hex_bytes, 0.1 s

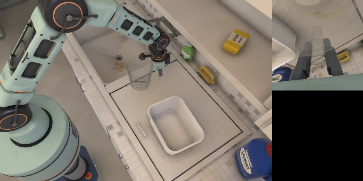R 114 807 575, 15 99 -1, 2 0 100, 22. Camera 1885, 0 86 51, 100 0 0

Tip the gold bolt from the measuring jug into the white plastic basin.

800800800800800800FFF
